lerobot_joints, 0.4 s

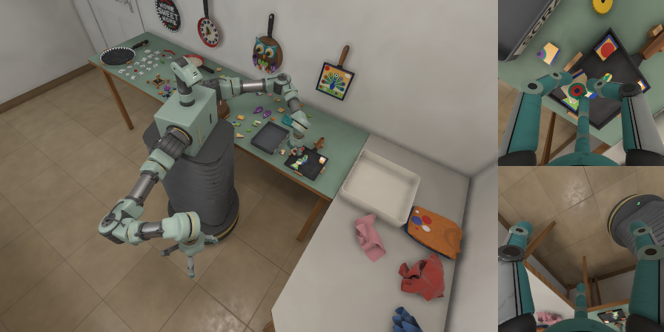R joints 145 93 -120 108 -148 152 25, 312 -540 203, 0 0 -100, -31 95 0, 142, tips 0 -82 147, 71 41 147, -71 41 147. L joints 97 30 -103 91 -129 110 85, 549 205 85, 5 23 -97, 49 84 22, 29, tips 0 17 143, 24 -9 146, -24 -8 146. Torso joints 320. Base. Camera 551 -760 1128, -16 58 -80, 94 33 5
{"right_j1.pos": 144.9, "right_j2.pos": 92.6, "right_j3.pos": -119.7, "right_j4.pos": 107.6, "right_j5.pos": -147.7, "right_j6.pos": 152.1, "right_j7.pos": 25.2, "right_grip.pos": 100, "right_thumb_x.pos": 0.0, "right_thumb_y.pos": -81.8, "right_thumb_z.pos": 146.7, "right_index_x.pos": 70.7, "right_index_y.pos": 40.8, "right_index_z.pos": 146.7, "right_middle_x.pos": -70.7, "right_middle_y.pos": 40.8, "right_middle_z.pos": 146.7, "left_j1.pos": 97.1, "left_j2.pos": 30.3, "left_j3.pos": -102.8, "left_j4.pos": 91.0, "left_j5.pos": -128.6, "left_j6.pos": 110.2, "left_j7.pos": 84.8, "left_grip.pos": 21, "left_thumb_x.pos": 0.0, "left_thumb_y.pos": 17.3, "left_thumb_z.pos": 142.7, "left_index_x.pos": 24.2, "left_index_y.pos": -8.6, "left_index_z.pos": 145.7, "left_middle_x.pos": -24.0, "left_middle_y.pos": -7.8, "left_middle_z.pos": 145.7, "t1.pos": 320.5, "forward.pos": 0.0, "left.pos": 0.0, "turn_left.pos": 0.0}

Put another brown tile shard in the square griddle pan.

{"right_j1.pos": 144.9, "right_j2.pos": 92.7, "right_j3.pos": -119.7, "right_j4.pos": 107.6, "right_j5.pos": -147.6, "right_j6.pos": 152.0, "right_j7.pos": 25.2, "right_grip.pos": 100, "right_thumb_x.pos": 0.0, "right_thumb_y.pos": -81.8, "right_thumb_z.pos": 146.7, "right_index_x.pos": 70.7, "right_index_y.pos": 40.8, "right_index_z.pos": 146.8, "right_middle_x.pos": -70.7, "right_middle_y.pos": 40.8, "right_middle_z.pos": 146.8, "left_j1.pos": 91.1, "left_j2.pos": 28.1, "left_j3.pos": -101.7, "left_j4.pos": 89.0, "left_j5.pos": -135.3, "left_j6.pos": 110.1, "left_j7.pos": 102.2, "left_grip.pos": 10, "left_thumb_x.pos": 0.0, "left_thumb_y.pos": 17.5, "left_thumb_z.pos": 142.9, "left_index_x.pos": 11.0, "left_index_y.pos": -6.2, "left_index_z.pos": 141.0, "left_middle_x.pos": -10.1, "left_middle_y.pos": -5.3, "left_middle_z.pos": 140.6, "t1.pos": 320.9, "forward.pos": 0.0, "left.pos": 0.0, "turn_left.pos": 0.0}
